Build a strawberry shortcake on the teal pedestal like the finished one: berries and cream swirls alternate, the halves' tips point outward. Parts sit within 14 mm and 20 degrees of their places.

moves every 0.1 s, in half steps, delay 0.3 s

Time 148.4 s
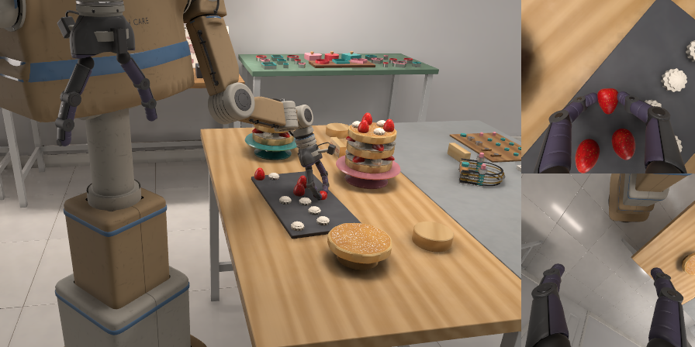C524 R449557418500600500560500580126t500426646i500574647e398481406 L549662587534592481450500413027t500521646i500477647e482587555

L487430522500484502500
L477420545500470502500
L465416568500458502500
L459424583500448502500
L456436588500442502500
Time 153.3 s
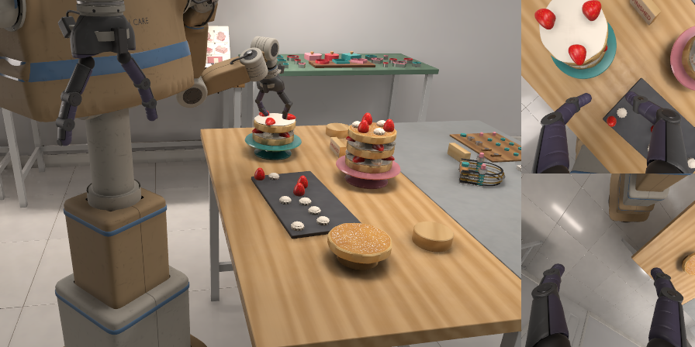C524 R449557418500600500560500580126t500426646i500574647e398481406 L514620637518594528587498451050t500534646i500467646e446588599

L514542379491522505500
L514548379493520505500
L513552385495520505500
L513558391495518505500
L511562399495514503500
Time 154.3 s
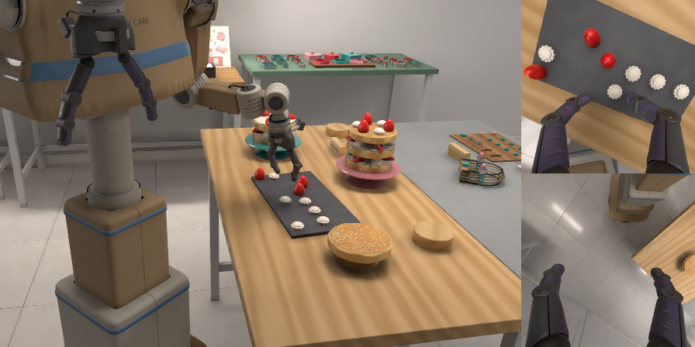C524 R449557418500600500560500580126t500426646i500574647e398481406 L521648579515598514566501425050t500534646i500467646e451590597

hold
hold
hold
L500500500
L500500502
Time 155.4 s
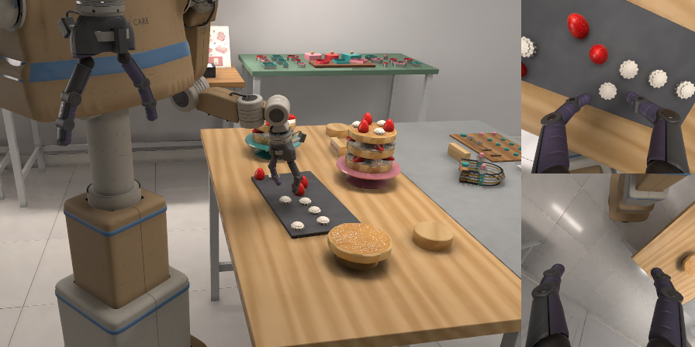C524 R449557418500600500560500580126t500426646i500574647e398481406 L521652577515598513566500425050t500534646i500467646e450590594

L498534500t500496500i500505500
L498520502t500496500i500505500
L498506502t500496500
L498500502t500496500i500504500
Lt500496500i500504500
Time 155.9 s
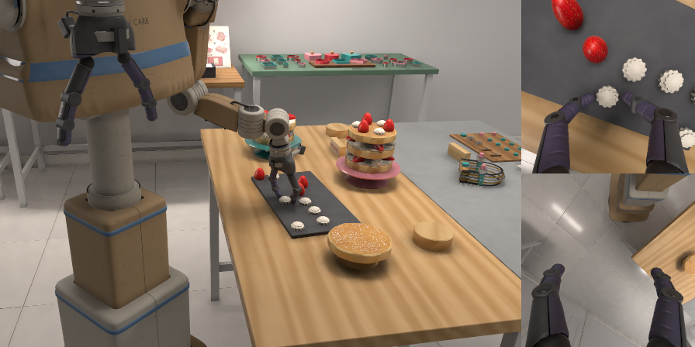C524 R449557418500600500560500580126t500426646i500574647e398481406 L521662577515598513566500425038t500528646i500474646e449591588

Lt500496500i500504500
Lt500496500i500501500
Lt500498500i500504499
Li500505499
L498498502t500498499i500506499
L498484502
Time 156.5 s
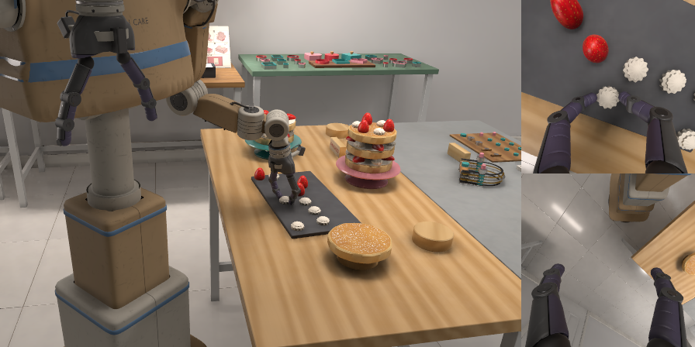C524 R449557418500600500560500580126t500426646i500574647e398481406 L521662577515598513566500425031t500523646i500475647e449591588

L500468502
L501450504
L504436513500498498500
L513424532501498494500
L524416556502496490500e495494517
L533420574502494486500e496500501
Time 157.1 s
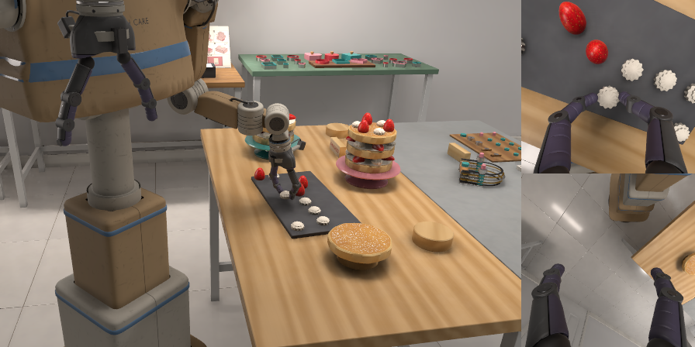C524 R449557418500600500560500580126t500426646i500574647e398481406 L522654578516598513566499425030t500524646i500477647e450590594

L539426587504492484500
L538438597506492487500
L530446608508490489500
L519454614507490491500
L510462619509490495500
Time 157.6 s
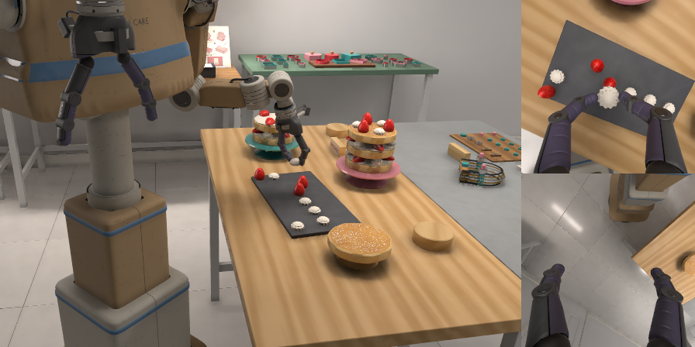C524 R449557418500600500560500580126t500426646i500574647e398482406 L529635593525596515569494428030t500524646i500477647e449590595

L501468624508488501500
L495472625503488507500
L487478623500488510500
L481482627498488512500
L475486626494490513500
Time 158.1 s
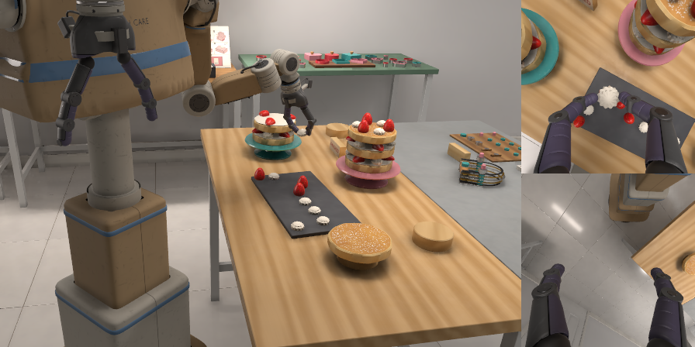C524 R449557418500600500560500580126t500426646i500574647e398482406 L533623627527593523576494435030t500524646i500477647e461592592

L470494621492490513500
L468504615492492511500
L470514603493494507500
L480530568497496506500
L486540536499498504500
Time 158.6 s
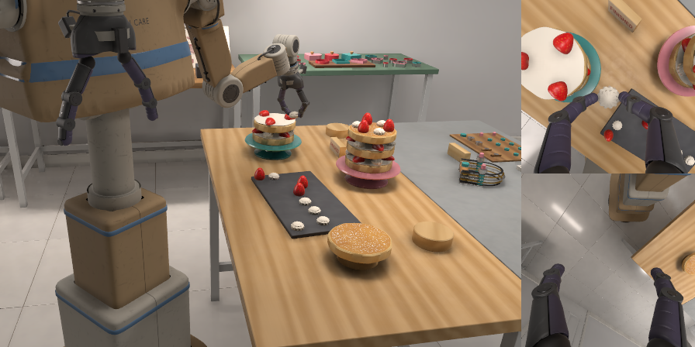C524 R449557418500600500560500580126t500426646i500574647e398482406 L527621660515597519582499442030t500524646i500477647e477585605

L492540515
L497532504
L498518500
hold
hold
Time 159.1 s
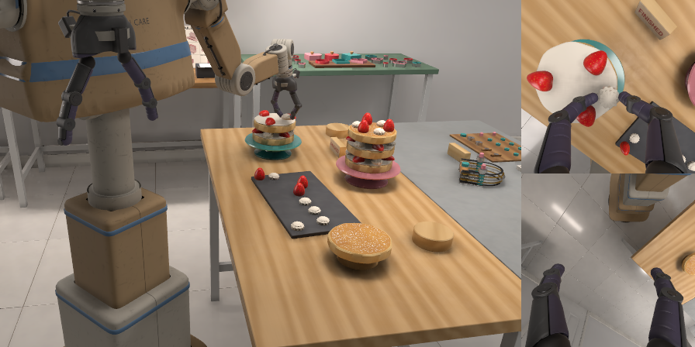C524 R449557418500600500560500580126t500426646i500574647e398482406 L524630673511598516583500444030t500524646i500477647e482582608

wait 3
L496496499
hold
L496496499
L496496499
hold
hold
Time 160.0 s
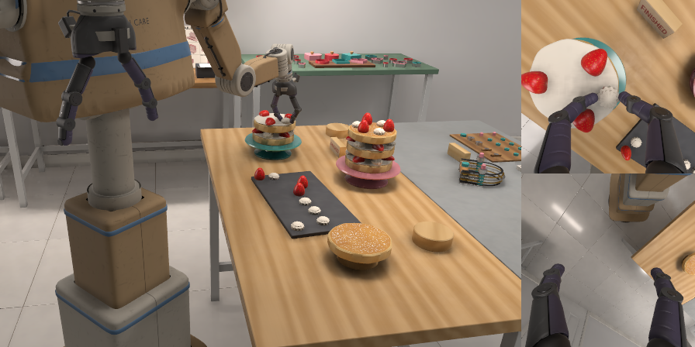C524 R449557418500600500560500580126t500426646i500574647e398482406 L524632673511598516583500444030t500524646i500477647e482583607

Lt500498500i500502500
Lt500501500i500501500
Lt500502500i500498500
Lt500504500i500496500
Lt500509500i500490500
hold
Lt500505500i500494500
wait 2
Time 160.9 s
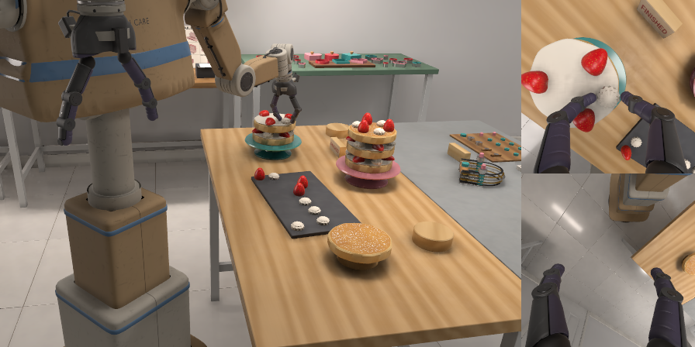C524 R449557418500600500560500580126t500426646i500574647e398482406 L524632673511598516583500444043t500530646i500471647e482583607

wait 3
L496488499
L496472499
L497456491500502500500
L499444480500506500500
L504446450498516500500
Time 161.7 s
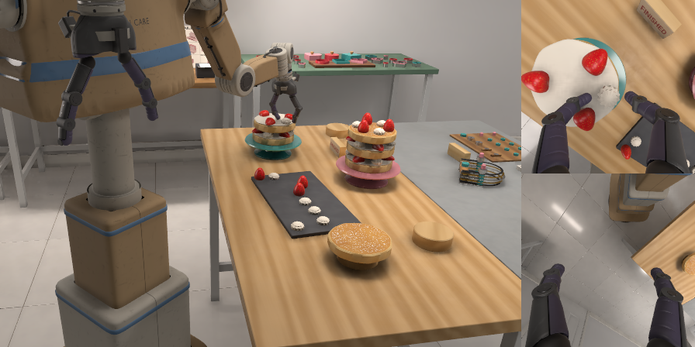C524 R449557418500600500560500580126t500426646i500574647e398482406 L523629673511598517583500444049t500533646i500467647e481582608

L508460410498526500500
L510480382500536500500
L512496370498546500500e472532431
L511512372498550500500e479526426
L513522373498554500500e477522424
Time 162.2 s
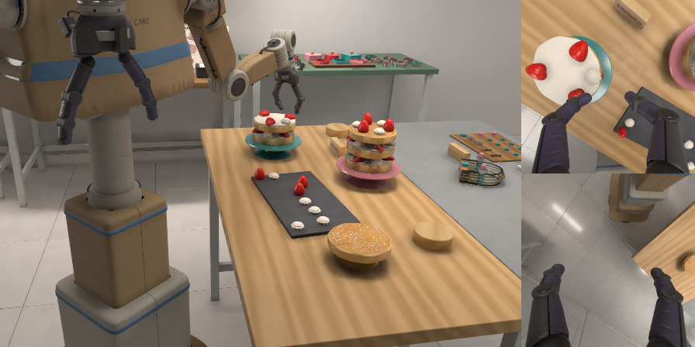C524 R449557418500600500560500580126t500426646i500574647e398482406 L525619658513598515574501433049t500533646i500467647e477585605

L513528375498558500500
L513534373498560500500
L511540374498560500500
L512542378498558500500
L514546381498554500500
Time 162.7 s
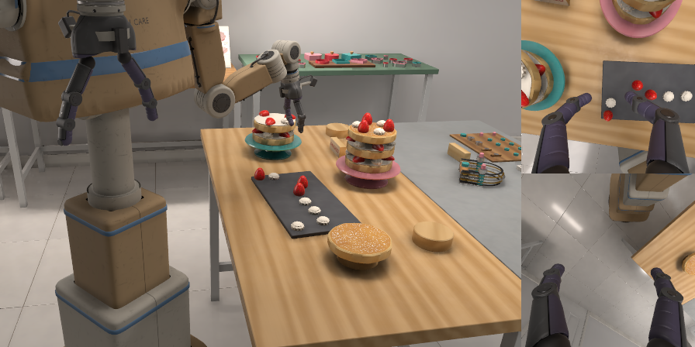C524 R449557418500600500560500580126t500426646i500574647e398481406 L530625620519598506527501404049t500533646i500467647e467593582

L512552382498548500500
L511558390498542500500
L511560401498534498500
L507560424498524498500
L502558458498512500500
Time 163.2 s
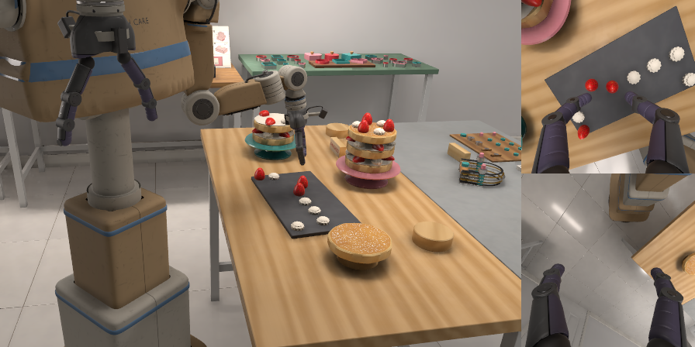C524 R449557418500600500560500580126t500426646i500574647e398481406 L534639587519598497479501402049t500533646i500467647e459593570

L499544482498506500500
L499520496
hold
hold
hold
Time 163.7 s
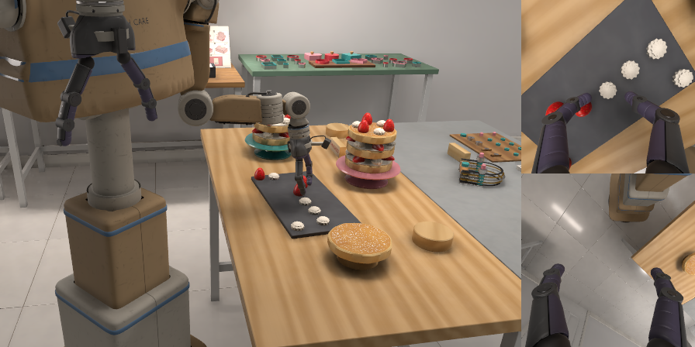C524 R449557418500600500560500580126t500426646i500574647e398481406 L535652576518598494467500405049t500533646i500467647e458593568

hold
hold
L499498504
hold
L500498502
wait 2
L498522502t500495500i500505500
L498544502
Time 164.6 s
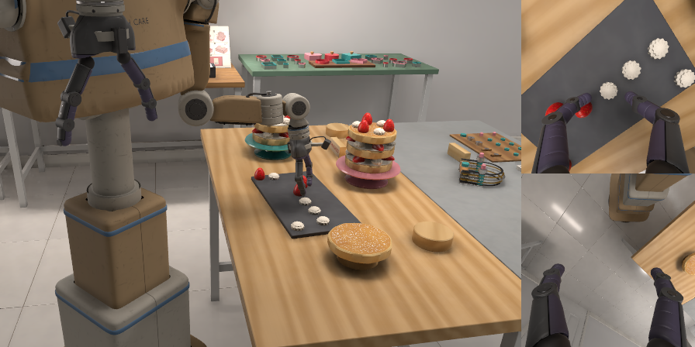C524 R449557418500600500560500580126t500426646i500574647e398481406 L536652576519598494467500405049t500533646i500467647e458593568

L498546500t500495500i500506500
L500534502t500495500i500506500
L500520502t500495500i500506500
L498508502t500495500i500506500
Lt500495500i500506500
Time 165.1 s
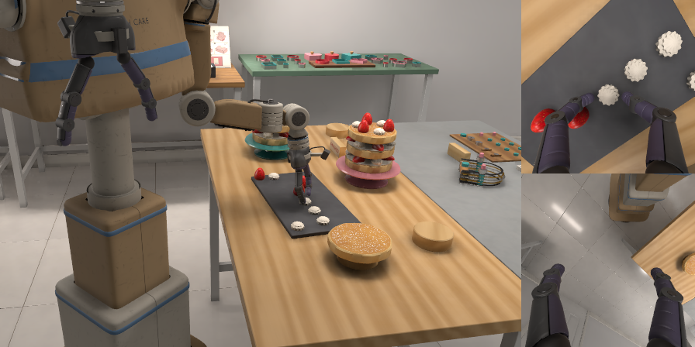C524 R449557418500600500560500580126t500426646i500574647e398481406 L536661576518598494467500405038t500527646i500473647e459593567

Lt500498500i500506500
Lt500497499i500505498
Li500506498
Lt500495499i500507498
hold
L498496500t500496499
L498484502
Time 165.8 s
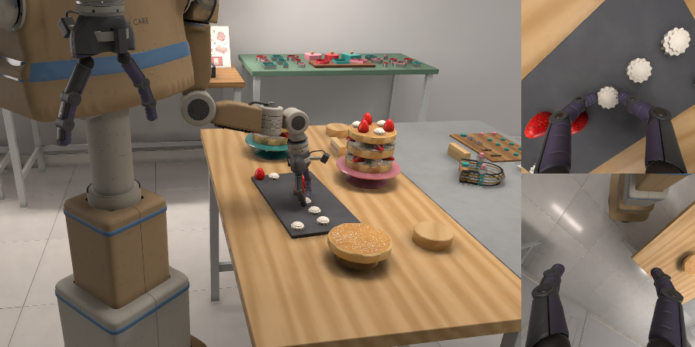C524 R449557418500600500560500580126t500426646i500574647e398481406 L536662576519598494467500405029t500523646i500477647e459593567

L497466504
L497448508500496500500
L497434518500490500500
L495422548500482500500
L488422577498474500500
L485428601498466500500
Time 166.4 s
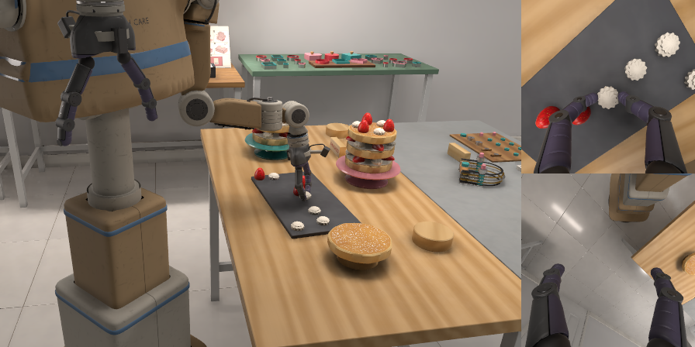C524 R449557418500600500560500580126t500426646i500574647e398481406 L535654577519598494469500405029t500523646i500478647e458593568

L485440611500460502500
L484450617502456502500
L483456625502452502500
L483462625500448502500
L483466623500446500500
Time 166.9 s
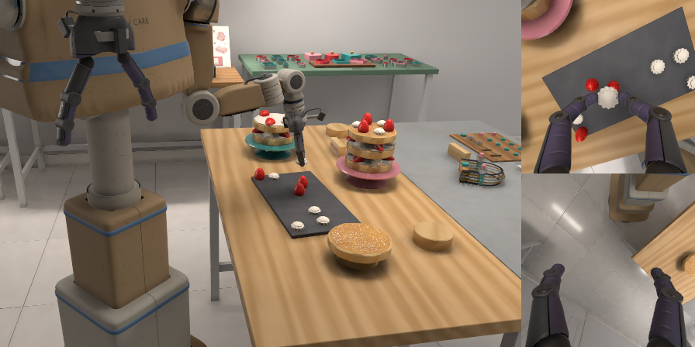C524 R449557418500600500560500580126t500426646i500574647e398481406 L533637598520598498494499400029t500523646i500478647e461593571

L483466627502446500500
L481470627502446502500
L481472625502446502500
L483474625502446500500
L481478625502448500500
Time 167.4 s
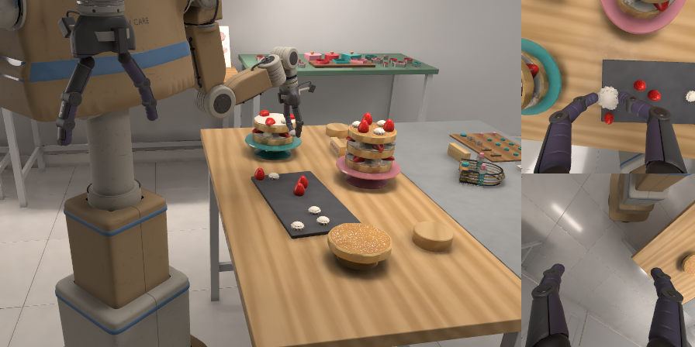C524 R449557418500600500560500580126t500426646i500574647e398481406 L528626635517598508546499411029t500523646i500478647e471591591

L481480627502452500500
L480486629504456501500
L480492629504458501500
L479500624504464501500
L481512610504472501500
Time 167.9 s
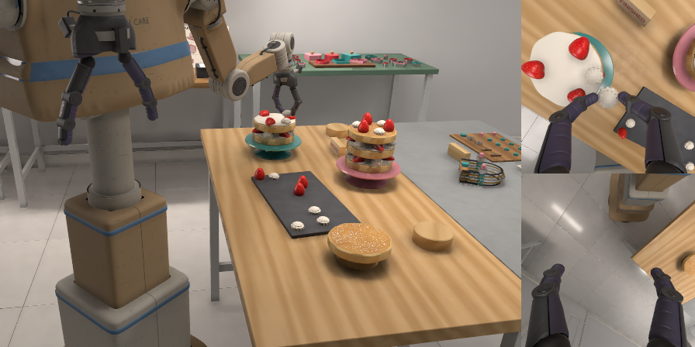C524 R449557418500600500560500580126t500426646i500574647e398481406 L523621670511598515582499443029t500523646i500478647e480581611

L486528577504482501500
L491540545502490500500
L495542519
L497536504
L496520497
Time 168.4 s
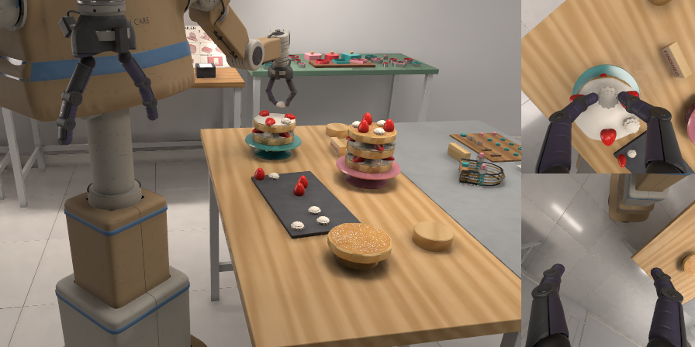C524 R449557418500600500560500580126t500426646i500574647e397482406 L519625697507598517594500467029t500523646i500478647e489564626

L496506497
hold
hold
hold
hold
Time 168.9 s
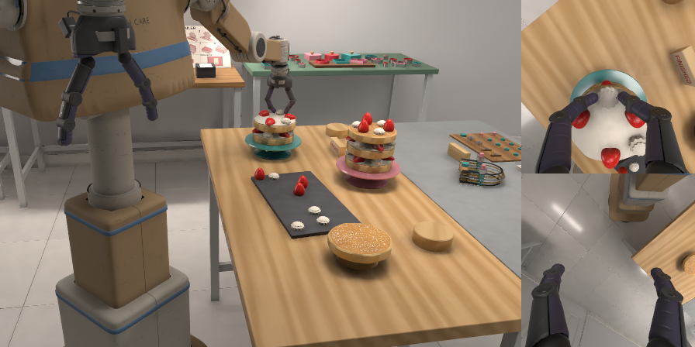C524 R449557418500600500560500580126t500426646i500574647e398482406 L519632698506598518595500468029t500523646i500478647e490563627

hold
L494496497
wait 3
Lt500498499i500503499
Lt500501500i500501500
Lt500502500i500498500
Lt500504500i500495500
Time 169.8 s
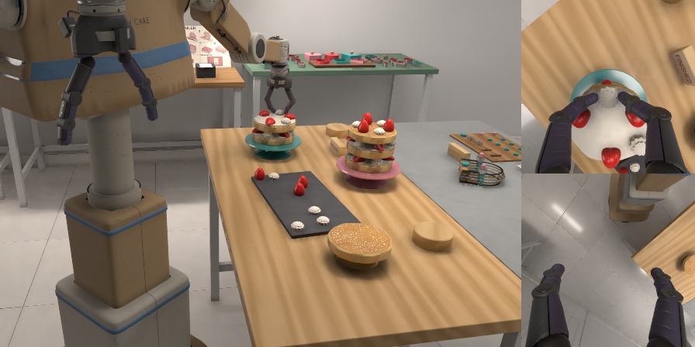C524 R449557418500600500560500580126t500426646i500574647e398482406 L519632698506598518595500467030t500524646i500477647e489563626

Lt500510500i500489500
Li500490500
Lt500506500i500492500
hold
Li500498500
Li500500499
Li500501500
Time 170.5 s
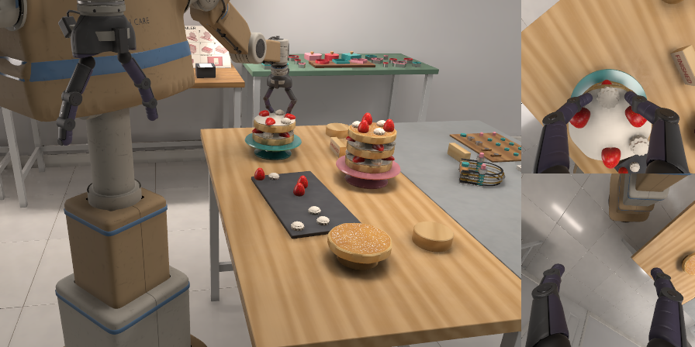C524 R449557418500600500560500580126t500426646i500574647e398482406 L519632698506598518595500467050t500534646i500467647e489563627

hold
L496488499
L496472499e492508497
L499456492500502500500
L501444478500508498500
L509448451501520496500
L519466412501532496500
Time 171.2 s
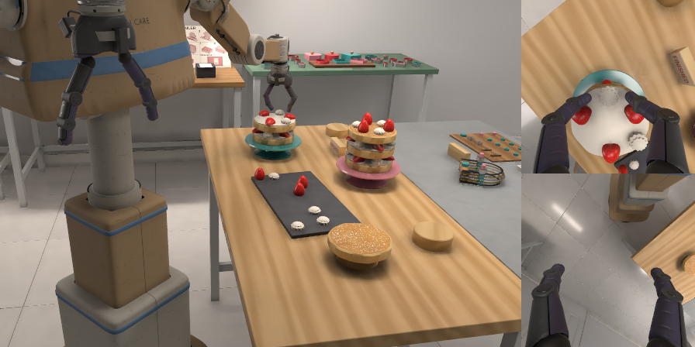C524 R449557418500600500560500580126t500426646i500574647e398482406 L519628698506598518595500467050t500534646i500467647e489564626

L526486385501544496500
L523504374501556494500
L511520376501562492500
L498534378502564490500
L486544381502566490500
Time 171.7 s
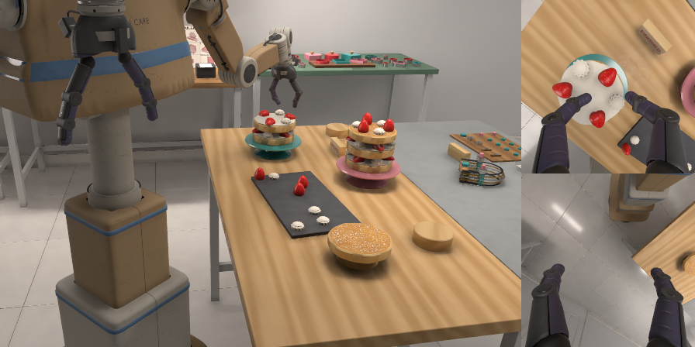C524 R449557418500600500560500580126t500426646i500574647e398482406 L525620674516597517578498437050t500534646i500467647e482581609

L476548381503568490500
L468552388505564491500
L458560390506560489500
L454564400505552491500
L457566411503542492500
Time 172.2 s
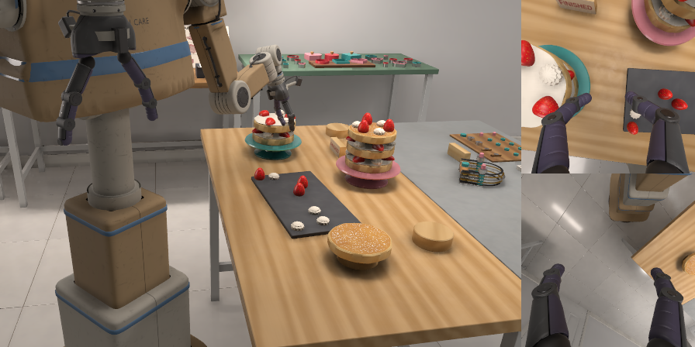C524 R449557418500600500560500580126t500426646i500574647e398481406 L522632642532595506528497404050t500534646i500467647e480591576

L466564432503530496500
L480560461502516498500
L490544484500506500500
L494520497
hold
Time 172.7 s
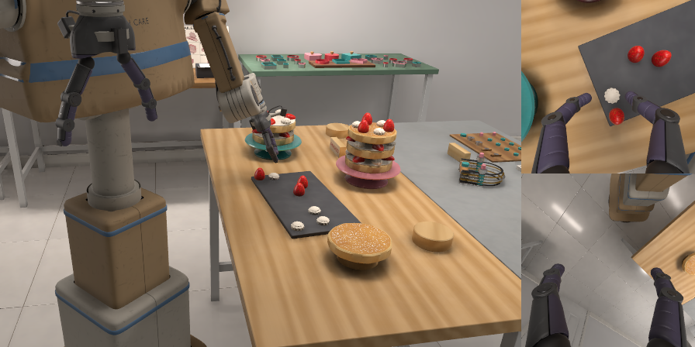C524 R449557418500600500560500580126t500426646i500574647e398481406 L513648621539592498495500400050t500534646i500467647e487585556

hold
hold
hold
hold
L499498504
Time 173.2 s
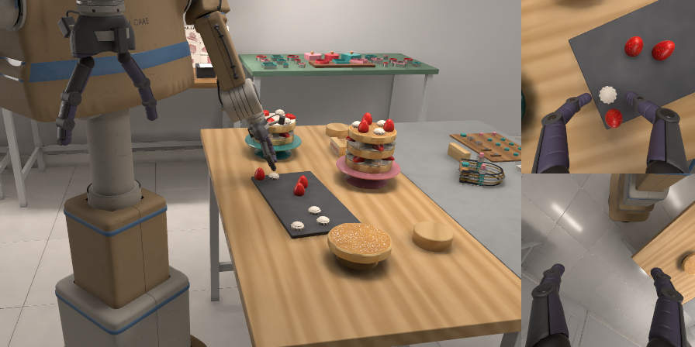C524 R449557418500600500560500580126t500426646i500574647e398481406 L513652620539592497493500400050t500534646i500467647e488584555

hold
hold
hold
L498522500t500495500i500505500
L498544500
L500544500t500495500i500505500
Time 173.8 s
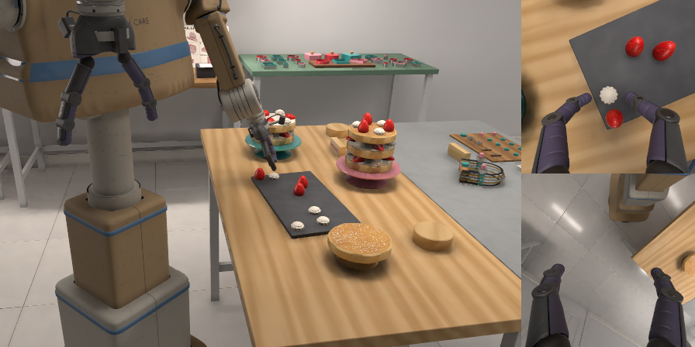C524 R449557418500600500560500580126t500426646i500574647e398481406 L513652620539592497494500400050t500534646i500467647e488585556

L500534502t500494500i500505500
L498520502t500495500i500505500
L496506501t500494500i500505500
L496502499t500494500i500505500
Lt500494500i500505500
